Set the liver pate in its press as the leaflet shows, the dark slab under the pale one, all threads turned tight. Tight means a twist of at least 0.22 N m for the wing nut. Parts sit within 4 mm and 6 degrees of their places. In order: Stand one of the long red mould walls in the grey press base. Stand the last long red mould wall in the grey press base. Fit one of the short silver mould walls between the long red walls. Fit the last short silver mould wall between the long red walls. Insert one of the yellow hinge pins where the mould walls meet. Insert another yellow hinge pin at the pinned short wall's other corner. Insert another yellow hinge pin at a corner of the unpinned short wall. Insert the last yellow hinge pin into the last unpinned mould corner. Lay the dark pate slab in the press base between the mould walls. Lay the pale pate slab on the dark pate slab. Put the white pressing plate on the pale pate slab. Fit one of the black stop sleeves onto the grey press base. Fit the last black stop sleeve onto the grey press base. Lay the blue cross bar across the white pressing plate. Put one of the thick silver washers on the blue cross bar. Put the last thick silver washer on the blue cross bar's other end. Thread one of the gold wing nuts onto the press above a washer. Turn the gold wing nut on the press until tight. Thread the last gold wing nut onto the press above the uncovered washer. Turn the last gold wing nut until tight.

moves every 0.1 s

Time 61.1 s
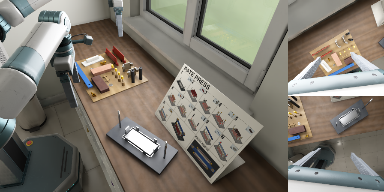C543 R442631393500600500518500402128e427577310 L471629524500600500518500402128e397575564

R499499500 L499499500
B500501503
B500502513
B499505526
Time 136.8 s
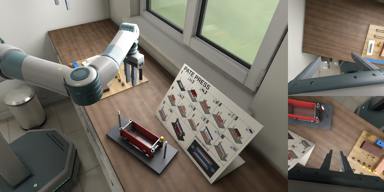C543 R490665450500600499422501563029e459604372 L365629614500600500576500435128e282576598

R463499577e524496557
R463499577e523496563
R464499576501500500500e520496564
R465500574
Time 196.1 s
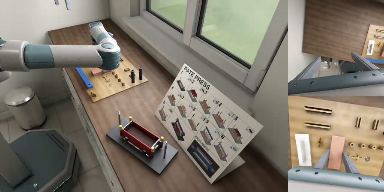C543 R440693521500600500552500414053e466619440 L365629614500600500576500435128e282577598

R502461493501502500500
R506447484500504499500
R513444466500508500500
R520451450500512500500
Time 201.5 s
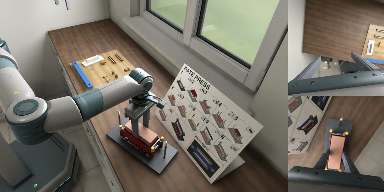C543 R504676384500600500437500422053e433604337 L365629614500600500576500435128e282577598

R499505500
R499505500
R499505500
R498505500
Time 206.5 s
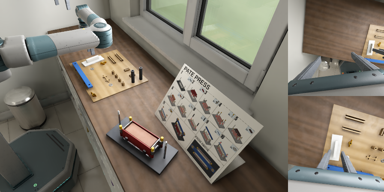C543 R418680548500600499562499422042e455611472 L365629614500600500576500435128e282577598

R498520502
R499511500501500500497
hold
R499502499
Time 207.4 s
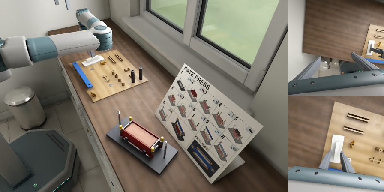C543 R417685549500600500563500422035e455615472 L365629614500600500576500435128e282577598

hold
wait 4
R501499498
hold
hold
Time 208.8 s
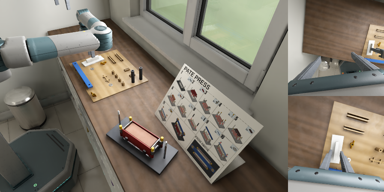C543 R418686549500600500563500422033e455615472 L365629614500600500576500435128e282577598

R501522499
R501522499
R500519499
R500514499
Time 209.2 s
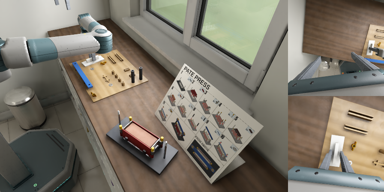C543 R418693549500600500563500422033e454619472 L365629614500600500576500435128e282577598

R500509499
R500505499
hold
R500502499500500500467
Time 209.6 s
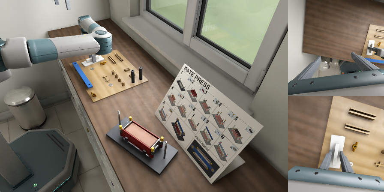C543 R418695549500600500563500422033e454620472 L365629614500600500576500435128e282577598

hold
hold
hold
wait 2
R500493498
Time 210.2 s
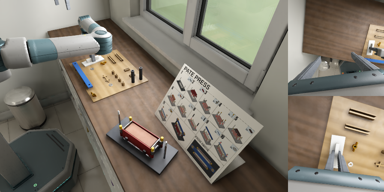C543 R418695549500600500563500422013e454620472 L365629614500600500576500435128e282577598

R501484496500501500500
R506469485500503500500
R513458471500507500500
R522461451500511500500
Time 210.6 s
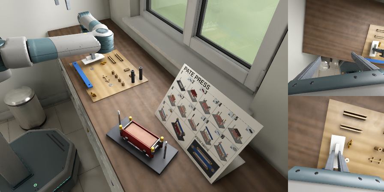C543 R420687544500600501559500420013e456617469 L365629614500600500576500435128e282577598

R529470436500514500500
R534479427500516500500
R536484423499518500500
R537486421499518500500e519490419
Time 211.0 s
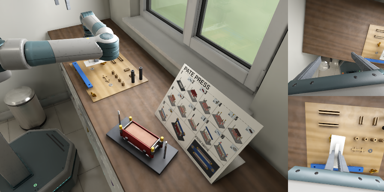C543 R431680523501600501545500411013e465612448 L365629614500600500576500435128e282577598

R537486421499518500500e514490417
R537486421499518500500e509490415
R537486421499518500500e504492413
R537486421499518500500e498493415
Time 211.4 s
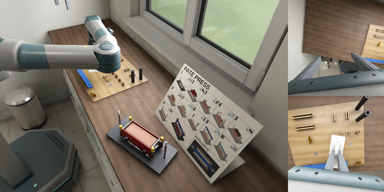C543 R444676500501600501527500404013e470609422 L365629614500600500576500435128e282576598

R536486422500518500500e493492414 Le504502499
R536485422500518500500e487491414
R536486421500518500500
R536486422499518500500
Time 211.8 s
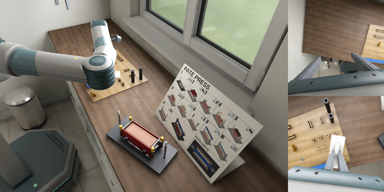C543 R456672476501600501508501400013e467607394 L365629614500600500576500435128e282576598

R536486422499518500500
R536486422499519500500
R536486422499519500500
R536485422499518500500
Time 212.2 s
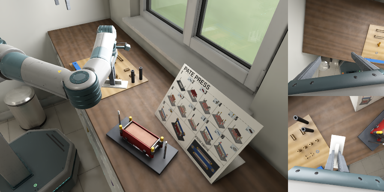C543 R468668452500600500488500401013e458605370 L365629614500600500576500435128e282576598

R536485422499518499500
R536485422500518499500
R536486422500518499500
R536486422500518499500
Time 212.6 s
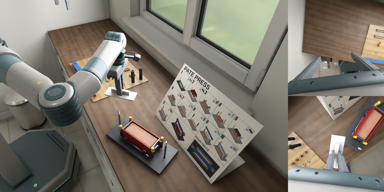C543 R480664429500600501470501405013e447604352 L365629614500600500576500435128e282576598

R536485422499518500500e470500466
R536485422499518500500e474502471
R536486423499518499500e476503476
R535490423499518499500e479502481
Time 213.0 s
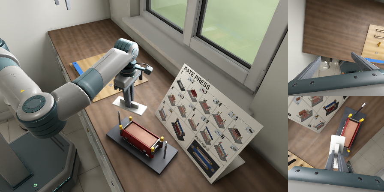C543 R492660405500600500452500412013e438604342 L365629614500600500576500435128e282577598

R534497426499517499500e483501485
R528512437499515499500
R522527452499511499500
R514537470499507499500
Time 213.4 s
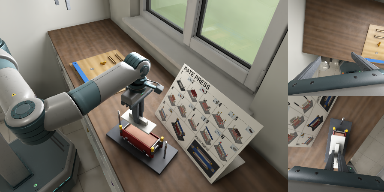C543 R501663388500600500440500420013e433605337 L365629614500600500576500435128e282577598

R507538484
R502530493
R500521498
R499512499
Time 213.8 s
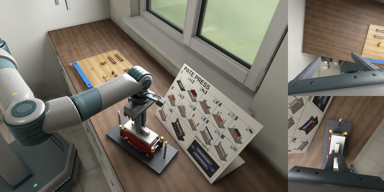C543 R503674384501600499438500422013e432604336 L365629614500600500576500435128e282577598

hold
hold
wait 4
R498498501
hold
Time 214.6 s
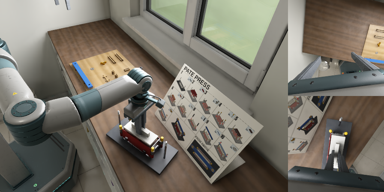C543 R503675384501600499438500422013e432604336 L365629614500600500576500435128e282577598

R497498502
R498498501
hold
hold
hold
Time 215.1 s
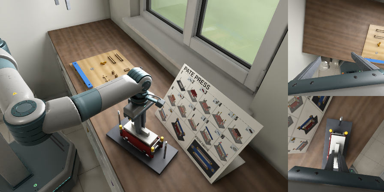C543 R503675384501600499438500422013e432604336 L365629614500600500576500435128e282577598

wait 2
R499499500
R499501500
R499503500
R500504501
R500505501
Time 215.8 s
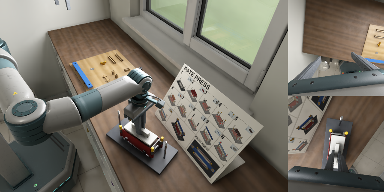C543 R503677384501600499438500422013e432604336 L365629614500600500576500435128e282577598

R500505501
R499506500
R499506500
R499505500
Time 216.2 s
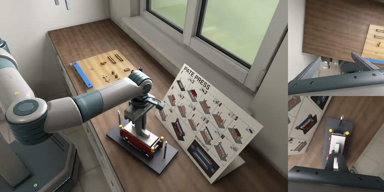C543 R503679384501600499438500422013e432604337 L365629614500600500576500435128e282577598

hold
hold
hold
hold
R498498500500501500513
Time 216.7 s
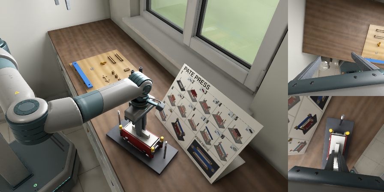C543 R503680384501600499438500422013e432604337 L365629614500600500576500435128e282577598

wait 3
R499499500
hold
hold
R499491500
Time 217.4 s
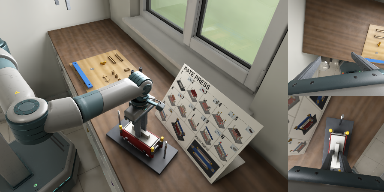C543 R503680384501600499437500422026e432604337 L365629614500600500576500435128e282577598

R499481500e500502499
R499462501e501503501
R498447506500500500512
R496448525
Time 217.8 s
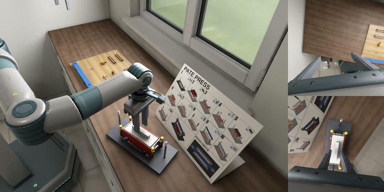C543 R503669385501600500437500423038e432605337 L365629614500600500576500435128e282577598

R493459547
R491476566
R490488577
R490495581
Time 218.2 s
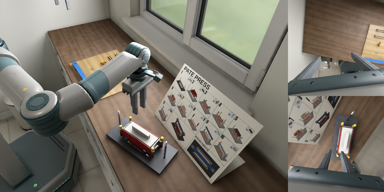C543 R501661401501600499437500422038e439604343 L365629614500600500576500435128e282577598

R489497582
R489498582501500500500
R489498583
R489498583
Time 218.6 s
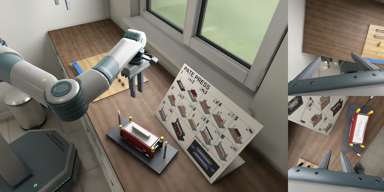C543 R498661426501600499437500423038e450604357 L365629614500600500576500435128e282577598

R489498584e536498558 Le502501500
R489499583
R490498583
R490498583
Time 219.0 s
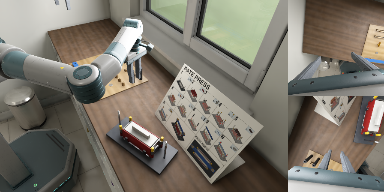C543 R495661452501600499437500423038e461604375 L365629614500600500576500435128e282576598

R489498583
R489499582
R489500579501499500500
R490506570
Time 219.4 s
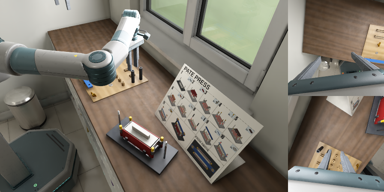C543 R491661480500600499437500422038e467604396 L365629614500600500576500435128e282576598

R492514558e510504555
R494523540501500500500e506506537
R496528523
R498525510
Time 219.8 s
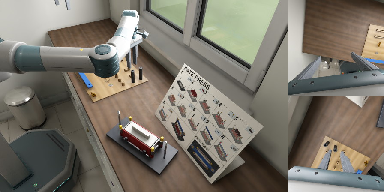C543 R489667493500600500437500422038e469605410 L365629614500600500576500435128e282576598

R499519503
hold
R499505499
hold
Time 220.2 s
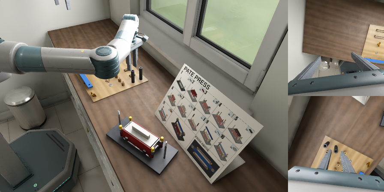C543 R489672493500600500437500422038e469607410 L365629614500600500576500435128e282577598

hold
hold
R499504500
R499509499
R499517499
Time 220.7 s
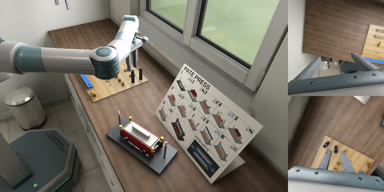C543 R489674493500600500437500422038e469608410 L365629614500600500576500435128e282577598

R500521499
R499522499
R499519500
R499513500
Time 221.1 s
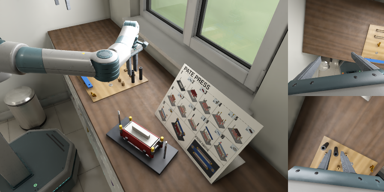C543 R489680493500600500437500422038e469610410 L365629614500600500576500435128e282577598

R499509499
hold
hold
R499500500
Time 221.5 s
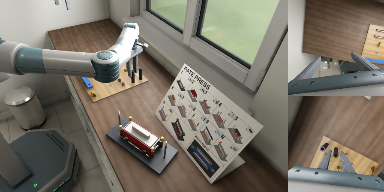C543 R489682493500600500437500422038e469612410 L365629614500600500576500435128e282577598

R499499500500500500462
hold
hold
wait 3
R499491500
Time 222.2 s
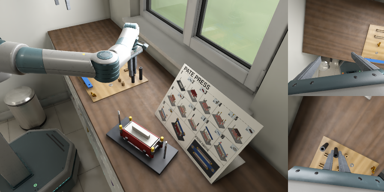C543 R489682493500600500437500422018e469612410 L365629614500600500576500435128e282577598

R499480499
R499461498
R500446493
R505444476
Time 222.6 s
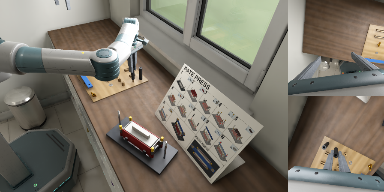C543 R490674493500600501437500422018e469608409 L365629614500600500576500435128e282577598

R510451456
R516463438
R519473427
R520479422
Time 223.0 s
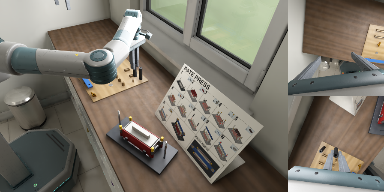C543 R494660477500600501437501422018e467604396 L365629614500600500576500435128e282577598

R520482421e483495445
R520482420e481494447
R520483420
R520483420
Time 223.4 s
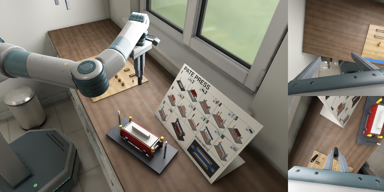C543 R502655453500600501437500422018e462602378 L365629614500600500576500435128e282577598

R520483420
R520483420
R520482420
R520482420
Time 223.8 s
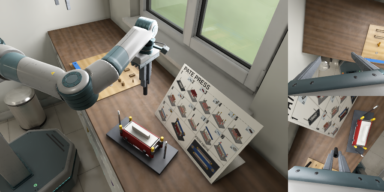C543 R509650429500600501437500422018e455603365 L365629614500600500576500435128e282577598

R520482421
R520482421
R520483421
R520483420
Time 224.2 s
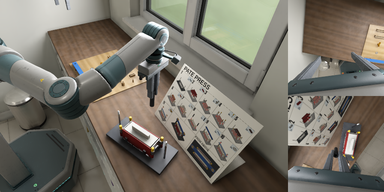C543 R516645405500600501437501422018e450603356 L365629614500600500576500435128e282577598

R519483420
R519483421
R519484423
R517492430
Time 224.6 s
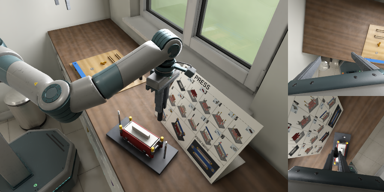C543 R523641380499600501437501422018e448602353 L365629614500600500576500435128e282577598

R514502441
R510515459
R506523476
R502523489
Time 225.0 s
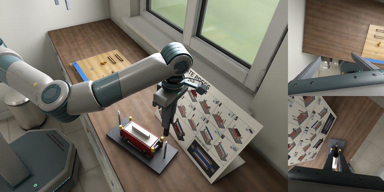C543 R528643365499600501437500422018e448602353 L365629614500600500576500435128e282577598

R500518496
R499510499
hold
hold
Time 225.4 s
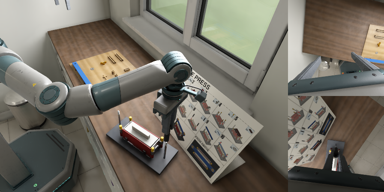C543 R528648364500600500437500422018e446603352 L365629614500600500576500435128e282577598

hold
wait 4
R499500500
R499501500
R499503500
